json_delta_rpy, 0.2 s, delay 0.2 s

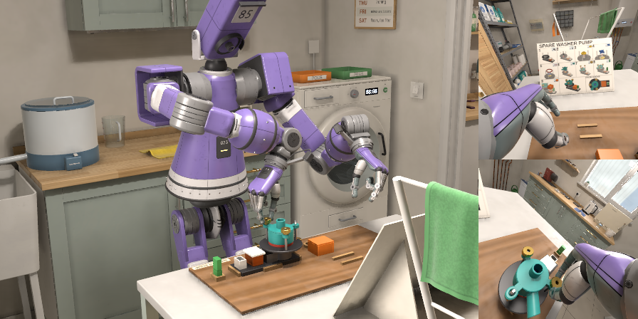R 390 -67 123, 1 0 -100, 28 -96 0, 11, tips 15 29 124, 15 64 125, 7 45 63, -10 43 56. L 484 193 163, 11 -46 -88, -97 -25 1, 23, tips 15 -20 125, 15 -73 126, 7 -43 74, -10 -40 66. Base. Camera 1665 -889 665, -84 49 -24, 51 86 -3

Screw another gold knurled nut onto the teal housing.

{"right": {"thumb": {"thumb_x": -2.3, "thumb_y": -7.1, "thumb_z": 1.3}, "index": {"index_x": -0.9, "index_y": 4.2, "index_z": 0.5}, "middle": {"middle_x": 0.0, "middle_y": 0.5, "middle_z": -0.8}, "ring": {"ring_x": 0.0, "ring_y": 0.0, "ring_z": -0.1}}}
